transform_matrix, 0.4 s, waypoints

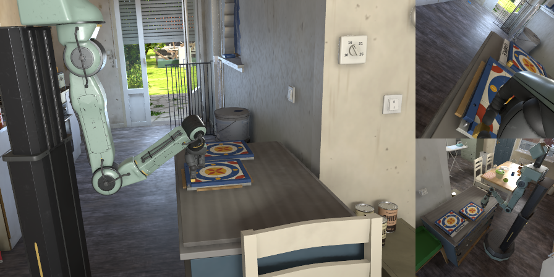R 372 189 71, 1 -1 -100, -10 100 -1, 3, tips 22 40 129, 24 70 131, 8 54 76, -14 51 68. Base. Camera 560 -1166 617, -9 96 -27, 100 8 -5
matrix: -0.995 -0.096 0.014 0.372 -0.096 0.995 -0.011 0.189 -0.013 -0.013 -1.000 0.071; gripper: 0.003; thumb: 0.022 0.040 0.129; index: 0.024 0.070 0.131; middle: 0.008 0.054 0.076; ring: -0.014 0.051 0.068
base: 0.000 0.000 0.000

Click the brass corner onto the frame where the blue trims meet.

matrix: -0.984 -0.176 0.005 0.353 -0.176 0.984 -0.001 0.203 -0.004 -0.002 -1.000 0.061; gripper: 0.000; thumb: 0.025 0.064 0.115; index: 0.029 0.049 0.117; ring: -0.014 0.051 0.067
